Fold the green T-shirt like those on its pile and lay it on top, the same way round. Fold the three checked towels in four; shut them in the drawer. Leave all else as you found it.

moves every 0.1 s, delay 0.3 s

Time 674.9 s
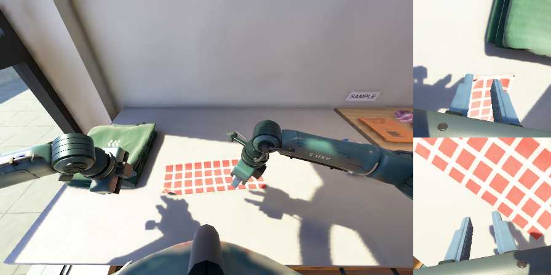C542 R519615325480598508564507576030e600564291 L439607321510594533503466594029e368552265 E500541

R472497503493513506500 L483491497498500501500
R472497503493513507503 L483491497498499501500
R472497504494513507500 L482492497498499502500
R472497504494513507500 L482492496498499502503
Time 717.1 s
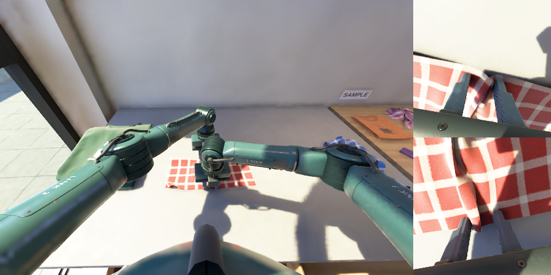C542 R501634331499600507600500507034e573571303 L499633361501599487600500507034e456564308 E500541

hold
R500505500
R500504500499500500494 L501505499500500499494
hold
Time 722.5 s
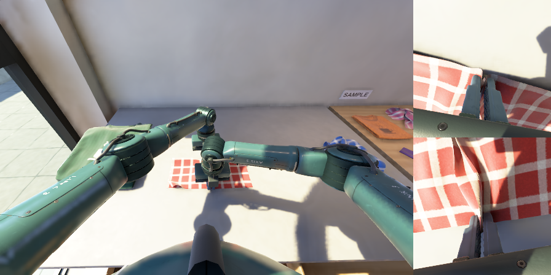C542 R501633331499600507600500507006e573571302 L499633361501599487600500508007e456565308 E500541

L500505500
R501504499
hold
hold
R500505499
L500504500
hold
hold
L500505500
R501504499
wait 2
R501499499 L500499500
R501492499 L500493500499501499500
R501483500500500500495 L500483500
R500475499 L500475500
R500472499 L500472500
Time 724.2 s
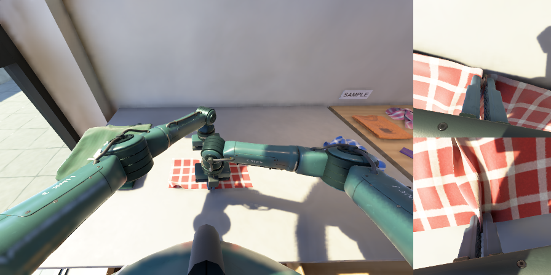C542 R501632330499600507600500507005e573570302 L499632360501599486600500507007e455564307 E500541

R500472500 L500473501
R500473501 L500472501
R500473500 L499472500
R499472500 L498472500
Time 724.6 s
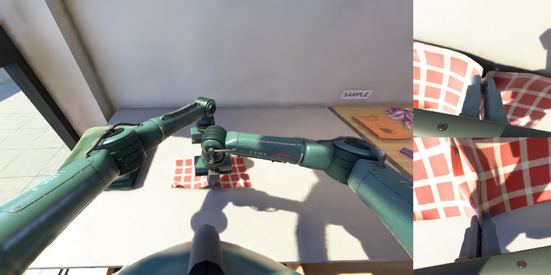C542 R501621330499600507600500507003e575565304 L499621360502599486600499507007e451560309 E500541

R498473500 L499473500
R498473500 L499473501
R499474500500499499500 L498474500
R499473500500497498500 L497473500500498499500
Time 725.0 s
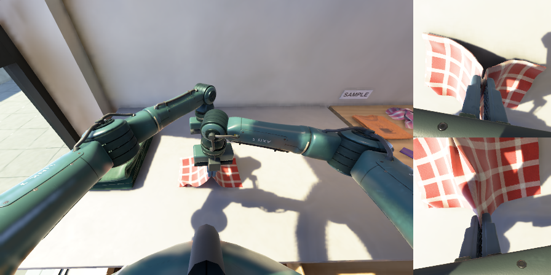C542 R501611330499600507600500507003e575561305 L499611360502599486600499507007e449557311 E500541

R499474500501495498500 L496473500500495498500e489487503
R498474501501494498500 L494474500501494498500
R498475501501494498500 L492475500501494498500
R498477501500495498500e497480503 L492477500501494498500
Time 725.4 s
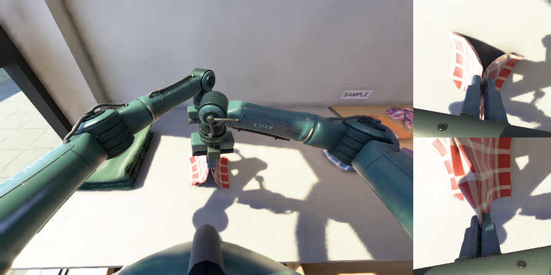C542 R500598330501600507599499511003e573554307 L498598360503599486599498510007e445551312 E500541

R499480500501495498500e497474503 L493480500500495499500
R499485500501496498500e498479502 L494485500500497499500
R499490500e499490500 L496489500500498499500
R500495500 L497495500
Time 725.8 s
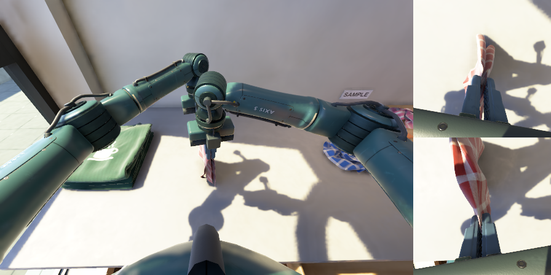C542 R500589330502600508598496518003e572549308 L495589360507599488598495518007e440548313 E500541

R500499500500499500500 L499499500
hold
hold
hold
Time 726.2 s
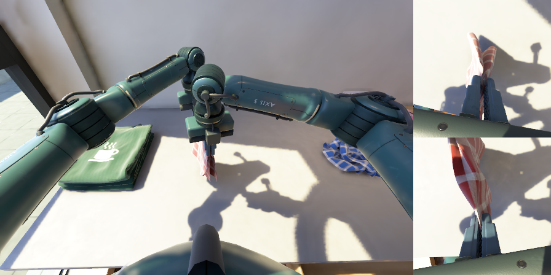C542 R500587330504600509598495521003e571544309 L493587360508599488598495520007e438547313 E500541

hold
hold
R500500499
hold
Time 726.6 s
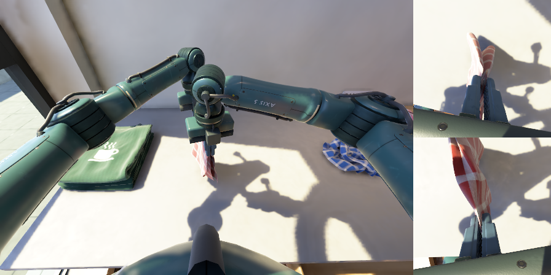C542 R500587330503600509598495522003e571544309 L493587360508599488598495520007e438547313 E500541

hold
hold
hold
hold
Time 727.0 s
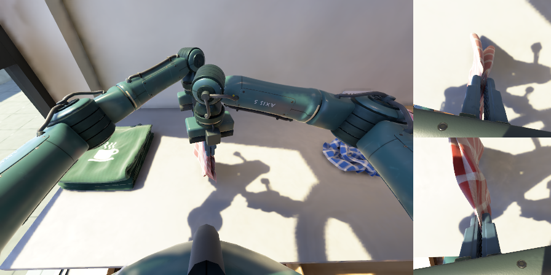C542 R500587330503599509598495521003e571544309 L493587360508599488598495520007e438547313 E500541

hold
hold
hold
hold
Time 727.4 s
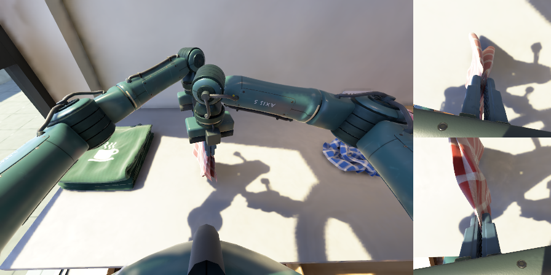C542 R500587330503599509598495521003e571544309 L493587360508599488598495520007e438547313 E500541

hold
hold
hold
hold
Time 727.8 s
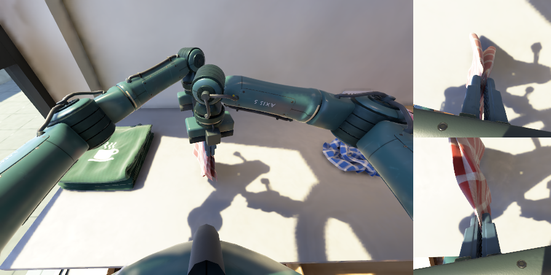C542 R500587330503599509598495521003e571544309 L493587360508599488598495520007e438547313 E500541

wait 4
R500499500 L499500500500499500500
R500498501500497500500 L496499500501496500500
R499498502501494499500 L492498499501493500500
R497497503502490499500 L487496499502490499500
R496496504502487499500 L483495499502487499500
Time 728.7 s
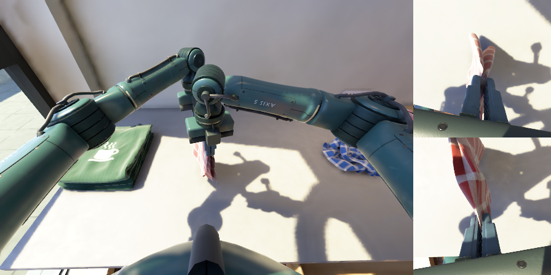C542 R500587330503600509597495522003e571544309 L493587360508599488598495521007e437547313 E500541

R496495505502486499500 L481495498502485499500
R496495505502485499500 L482496497502485499500
R496496505502485499500 L483496497502485499500
R496496505502486499500 L483496497502485499500
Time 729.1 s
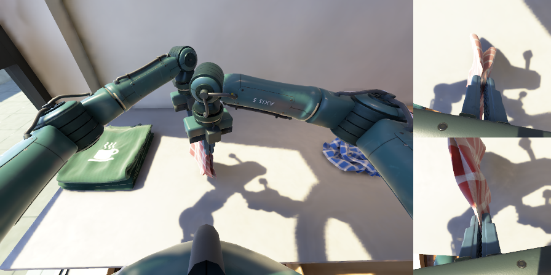C542 R498585332503599512593493536003e570542309 L487585360511599493593493536007e428549312 E500541

R495497506503486499500 L482497496502485499500
R495497506503485499500 L483498496501486499500
R495498505502485499500 L484498496501486499500
R495498505502486499500 L485498496502485500500
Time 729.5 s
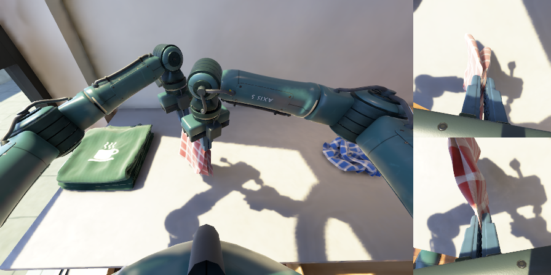C542 R497584334502599515584491553003e569541309 L481584359513599498584490553007e420550310 E500541

R494499506503486499500 L485499496502485500500
R493499506503485500500 L485500496502485500500
R493500506503485500500 L485500495503485500500
R494500506503485500500 L485500494503485501500
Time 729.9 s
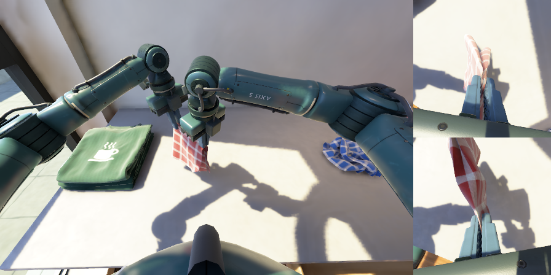C542 R495583336500598518571487569003e568540309 L474583357514599504571487569007e412552307 E500541

R493500506503485501500 L485500494502485501500
R493500506503486501500 L486500494502486501500e485498492
R493500507503486501500 L486500494503486501500
R492499506503485500500 L486500493503485500500
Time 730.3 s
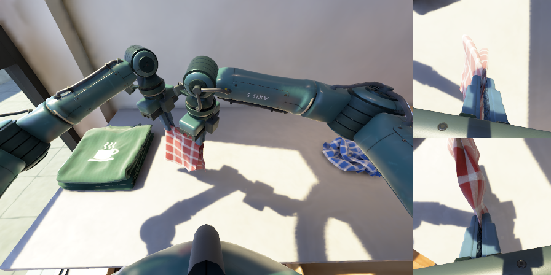C542 R492583339495597522552483584003e568540309 L467583355512598512552483584007e403554303 E500541

R491499506503485500500 L486500492502485500500
R491500507503485500500 L487500492502485501500
R492500507503485501500 L488500492503485501500
R492500506503485501500 L488500491503485501500
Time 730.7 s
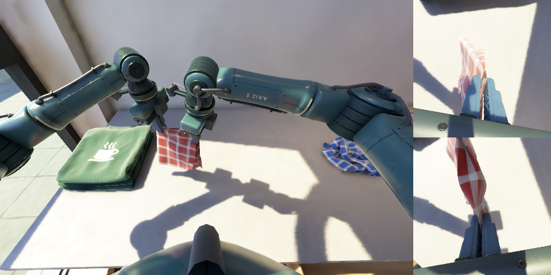C542 R488583342489596525534480592003e567540310 L461583352509598519533479592007e397554300 E500541

R492500506503487501500 L489500492502487501500
R492500505502489500500 L491500493501489501500
R495500504502491500500 L493501495501491500500
R496500503501494500500 L495500496501494500500
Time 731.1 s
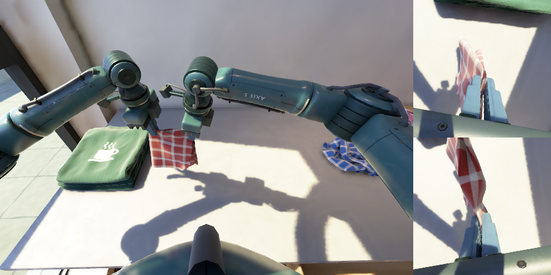C542 R485583344483595526513476596003e566541310 L455583349504597524512476596007e393554297 E500541

R498500502501497500500 L497500498501497500500
R500500501500499500500 L499500499
R501500500
hold
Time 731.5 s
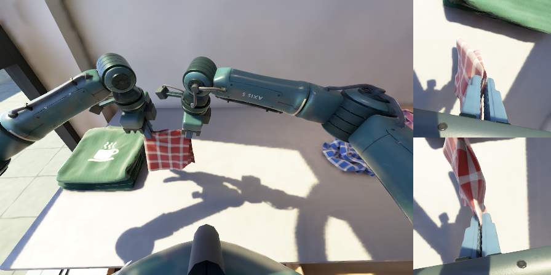C542 R482583346480595526502474597003e565541310 L453583347501597526502474597007e391554295 E500541

hold
hold
hold
B497501494
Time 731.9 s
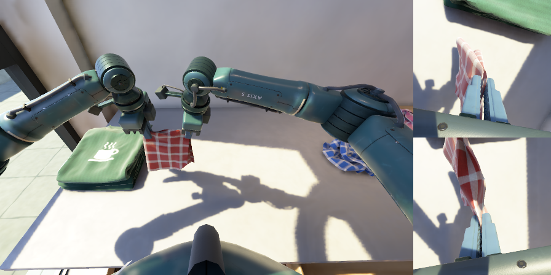C542 R482583346480595526502474597003e566541310 L453583346501596526501474596007e391555295 E500541

B492502481
B485504464
B480506450
B475508439
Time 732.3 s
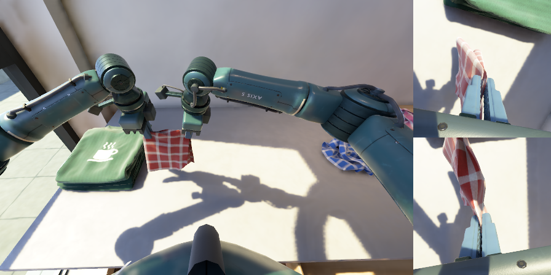C542 R483583346480595525502475597003e565541310 L453583346501597526501474597007e391555295 E500541

B472510431
B470511427
B470510428
B472509432
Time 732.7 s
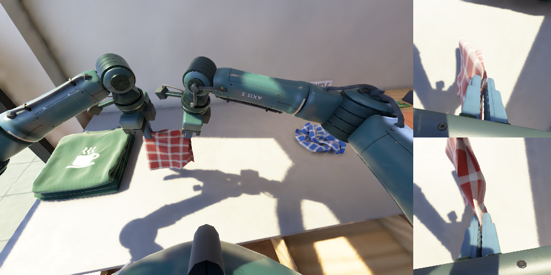C542 R483583346480595525502474597003e564541313 L453583346501597526501474597007e390555294 E500541

B476508439
B480507450
B486505465
B492502481
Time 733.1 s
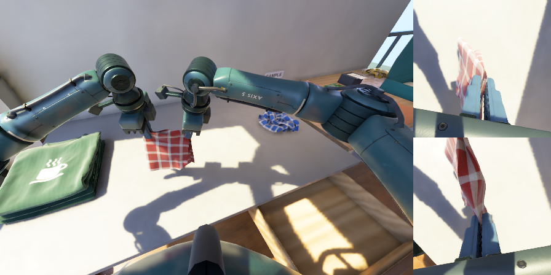C542 R483583346480595526502474597003e564541313 L453583347501597526501474596007e390555294 E500541

B498500491
R500500501 B501500488
B501500475
B501500460
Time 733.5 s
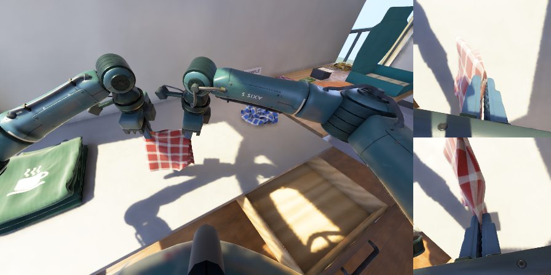C542 R483583346480595526502474597003e566541310 L453583347501596526501474596007e391555296 E500541

B501500448
B501500438
B501500431
B501500426
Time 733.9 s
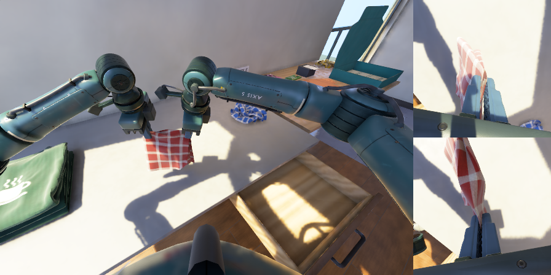C542 R483583346480595526502474597003e564541311 L453583347501596526501474596007e390555293 E500541

B501500423
B502500423
B502500426
B502500432
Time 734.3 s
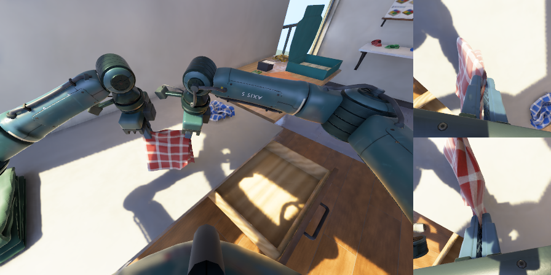C542 R483583346480595526502474597003e563541312 L453583346501597526501474597007e389555292 E500541

B501500440
B501500450
B501500462
B500500475
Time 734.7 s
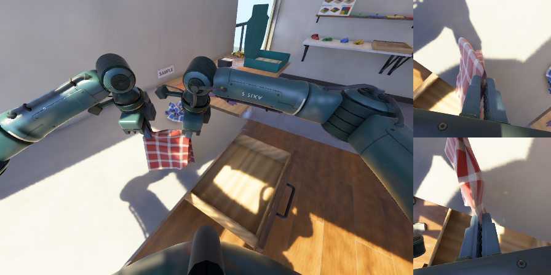C542 R482583346480595525502474597003e565541310 L453583346501597526501474597007e391555295 E500541

B500500488
B502501491
B505503482
B509505465
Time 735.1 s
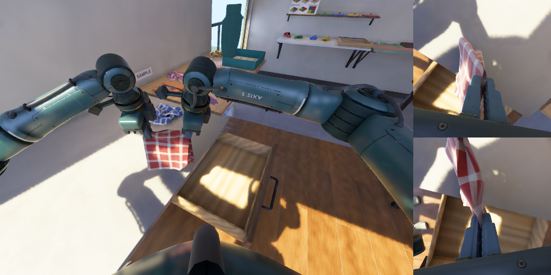C542 R482583346480595525502474597003e565541310 L453583346501597526501474597007e391555295 E500541

B512507450
B515509439
B518511431
B519511427
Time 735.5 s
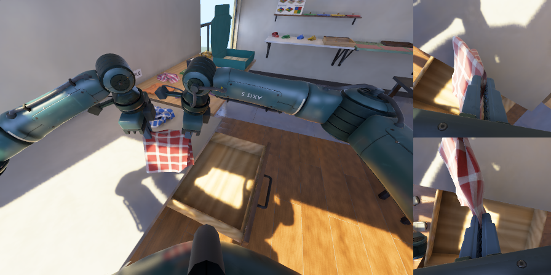C542 R483583346480595526502474597003e564541311 L453583347501596526501474596007e390555293 E500541

B519511426
B518510429
B516510435
B514508445
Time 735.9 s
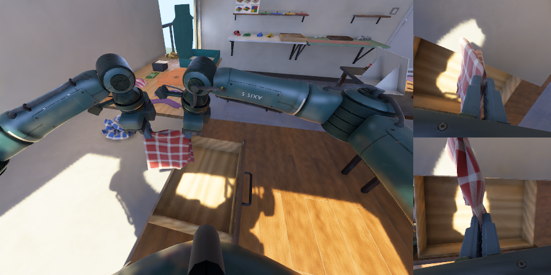C542 R483583346480595525502474597003e564541310 L453583346501597526501474597007e390555291 E500541

B511507457
B507504471
B503502488
hold
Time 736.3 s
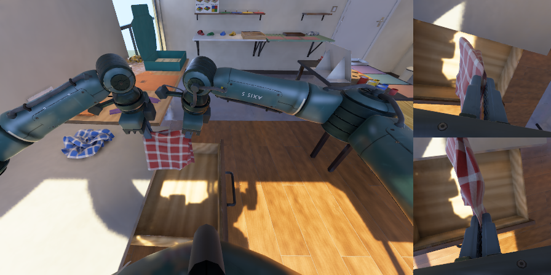C542 R483583346480595525502474597003e566541310 L453583346501597526501474597007e391555295 E500541

hold
hold
hold
hold
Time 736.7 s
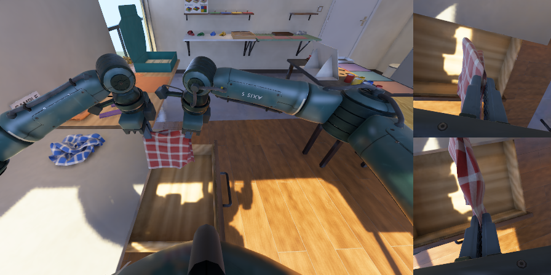C542 R483583346480595526502474597003e566541310 L453583347501596526501474596006e391555295 E500541

hold
hold
hold
hold
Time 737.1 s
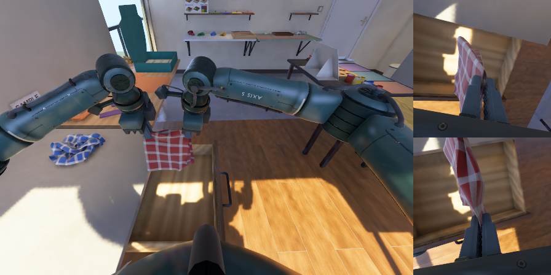C542 R483583346480595526502474597003e566541310 L453583347501596526501474596006e391555295 E500541

hold
hold
hold
hold
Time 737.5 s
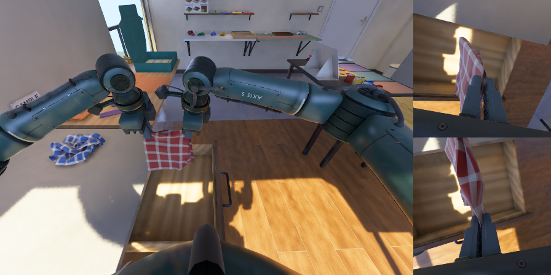C542 R483583346480595526502474597003e566541310 L453583346501596526501474596006e391555295 E500541

hold
hold
hold
hold
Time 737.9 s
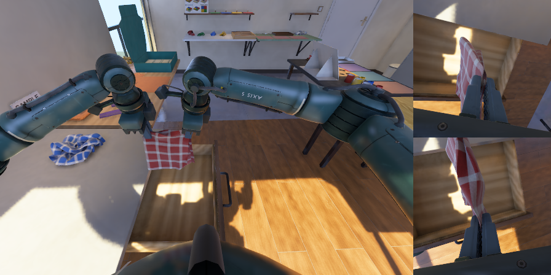C542 R483583346480595526502474597003e566541310 L453583347501596526501474596006e391555295 E500541

hold
hold
R501502510 L501502510
R503504521501500500500 L503504521501500500500
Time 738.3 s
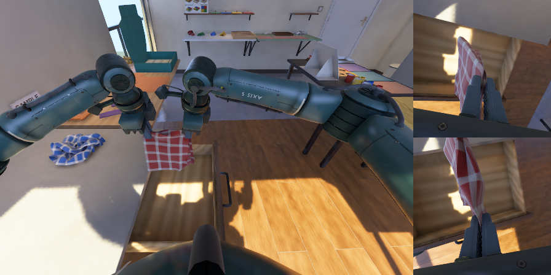C542 R483583346480595526502474597003e566541310 L453583347501596526501474596006e391555295 E500541

R505507533502500500500 L505507533502500500500
R506510540503500500500 L505509540503500500500
R507512542503500500500 L505512542503500500500
R506514540503500500500 L505514541503500500500
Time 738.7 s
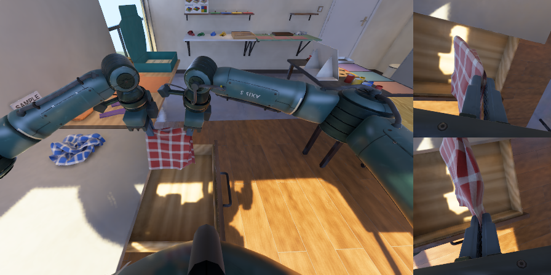C542 R483584352480594526502474596003e565542310 L454584352501596527501473596006e393555297 E500541

R506515537503500500500 L505515537503500501500
R506516535503500500500 L504516534503500501500
R505517532504500500500 L504517531503500500500
R505519529504500500500 L504519529503500500500
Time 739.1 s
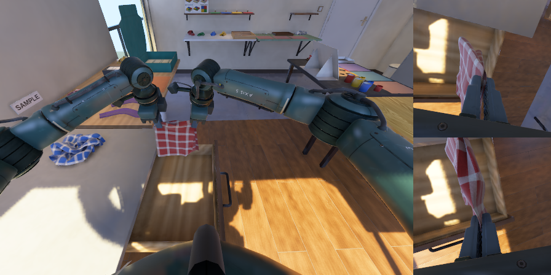C542 R486590371480593529501470595003e559545310 L457590371501595530501470595006e404556303 E500541

R504520526503500500500 L503520526503499500500
R504520523503500500500 L502520523503499500500
R503521520503500500500 L502521520504500501500
R503522517503500500500 L502522517
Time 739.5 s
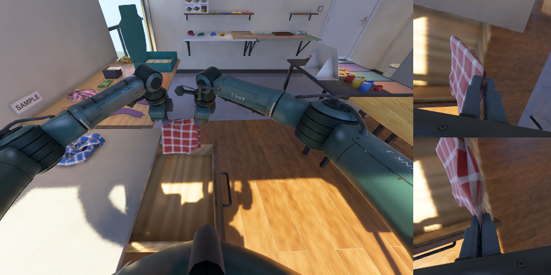C542 R489597383480592533501466594003e553548310 L459597383501594534501466594006e412557306 E500541

R502523514503500500500 L501524513503500500500
R502523511504500500500 L500524510503500500500
R501524507 L500524507503500500500
R501525504503500500500 L500524505503500501500
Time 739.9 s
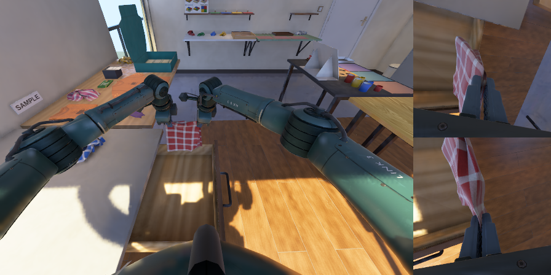C542 R490606390479591536501463593003e546552310 L460606391501593537501463593006e418560308 E500541

R500527501503500500500 L499528501503499501500
R501530499503500500500 L499530499503500500500
R501531497503500500500 L499531497503500500500e497512495
R500530495503500500500 L499530495503500500500
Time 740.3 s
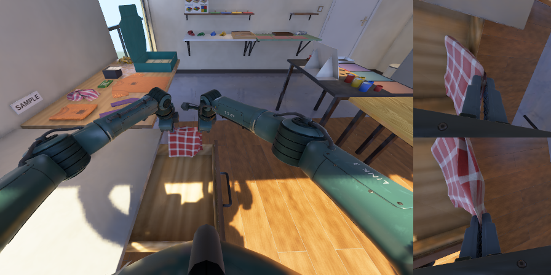C542 R490617392479589540501459591003e544558308 L461617393500591541501459591006e420565307 E500541

R501527489503501500500 L499527488503500500500
R500523481504501500500 L499523481504500500500
R500521476504500500500 L499520477504499501500
R500520474504499500500 L499520476504499501500
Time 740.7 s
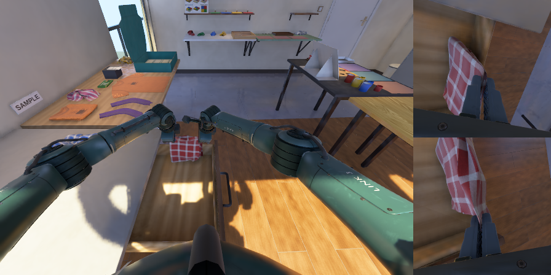C542 R490629390480588544501455589003e546564307 L461629390501589545501455589006e418571304 E500541

R501520475503500500500 L499521476504500500500
R501521475503500500500 L499521477503500500500
R501520476503500500500 L500520477503500500500
R500520475503500500500 L500520476503500501500
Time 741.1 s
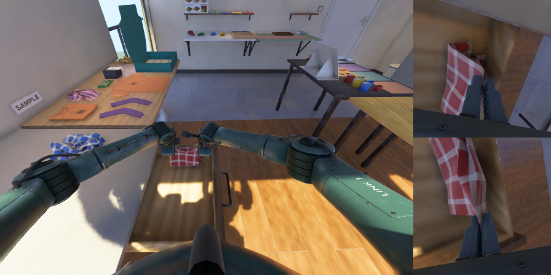C542 R490637381480585549501450587003e554568306 L461637382500587549501451587006e412576299 E500541

R500518476503500500500 L499519475503500501500
R500518474503500500500 L499518475503500500500
R501516474503500500500 L500517474503500500500
R501515473502500500500 L500515474
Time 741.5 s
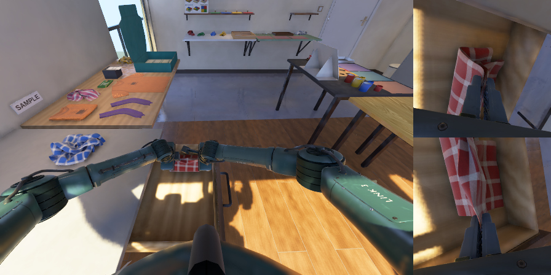C542 R490646370480582553501446584003e561574303 L460646370500584554501446584006e405582292 E500541

R501511475502500500500 L499511475502500501500
R500507477 L499508477
R500504482 L499505482
R501502487 L500502488
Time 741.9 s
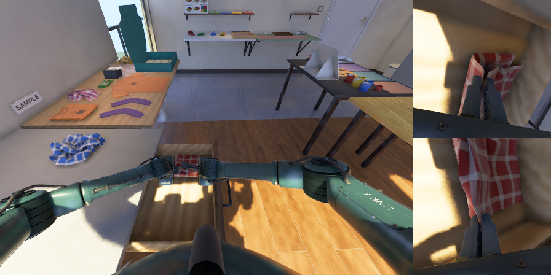C542 R490652360480581555501444583003e564578301 L460652361501583556501444583006e402586287 E500541

R501501493 L500501494
hold
hold
hold
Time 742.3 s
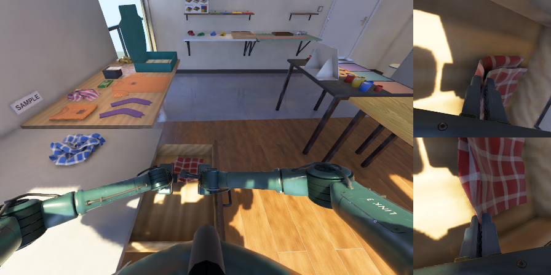C542 R490653353480580556501443582003e567581298 L460653354501582557501443582006e399588283 E500541

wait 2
R500501498 L500501498
R501502495 L500502495
R501503491 L500503491
R501503489 L500503489500499501500
R501503489 L501503489
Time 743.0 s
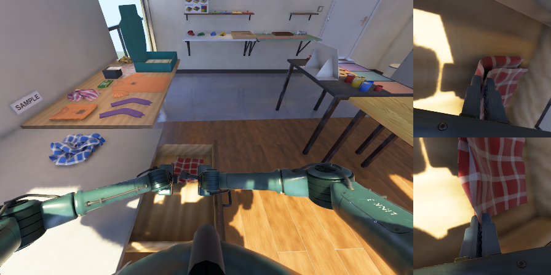C542 R490654353480580556501443582003e567581298 L460654353501582557501443582006e399588283 E500541

R501503490 L501503491
R501502492 L501503493
R501501494 L500502494e499499500
L500501497
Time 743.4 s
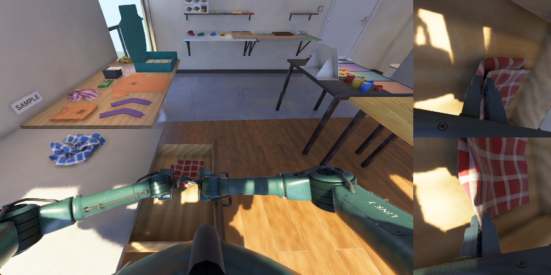C542 R490655349480580556501443582003e568582297 L461655349500582557501443582006e398589281 E500541

hold
L500500500500499501500
R500500500 L500500500
hold
